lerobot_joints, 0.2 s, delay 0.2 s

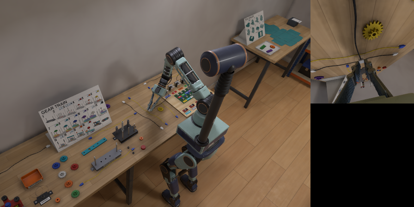R joints -5 55 -22 106 63 70 12, 429 91 51, -20 69 -70, -96 -28 0, 16. Torso joints 392. Base. Camera -468 1003 1384, 48 -52 -71, -66 -75 9
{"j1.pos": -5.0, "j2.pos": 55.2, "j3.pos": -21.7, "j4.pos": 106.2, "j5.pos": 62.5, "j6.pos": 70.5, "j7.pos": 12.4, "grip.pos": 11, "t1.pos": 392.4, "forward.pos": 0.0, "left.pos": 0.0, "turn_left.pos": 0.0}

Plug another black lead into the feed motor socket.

{"j1.pos": -3.8, "j2.pos": 58.0, "j3.pos": -20.4, "j4.pos": 105.5, "j5.pos": 64.5, "j6.pos": 68.8, "j7.pos": 10.5, "grip.pos": 0, "t1.pos": 392.5, "forward.pos": 0.1, "left.pos": -0.1, "turn_left.pos": 0.0}
